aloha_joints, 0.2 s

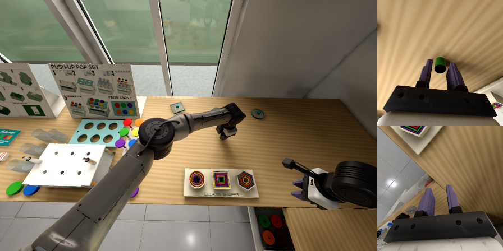R joints 107 87 -114 139 85 -84 -12, 311 -370 143, 0 0 -100, 90 -44 0, 28. L joints 81 -13 -102 47 90 -77 -2, 570 -146 36, 0 0 -100, -89 -45 0, 33. Torso joints 311. Base. Camera 229 7 627, 54 5 -84, 10 -100 0
[1.406, -0.231, -1.777, 0.828, 1.565, -1.335, -0.030, 0.35, 1.862, 1.525, -1.995, 2.434, 1.479, -1.470, -0.206, 0.30, 0.311, 0.000, 0.000, 0.000]

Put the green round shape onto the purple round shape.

[1.406, -0.231, -1.777, 0.827, 1.565, -1.336, -0.030, 0.31, 1.862, 1.525, -1.995, 2.434, 1.479, -1.470, -0.206, 0.30, 0.311, 0.000, 0.000, 0.000]
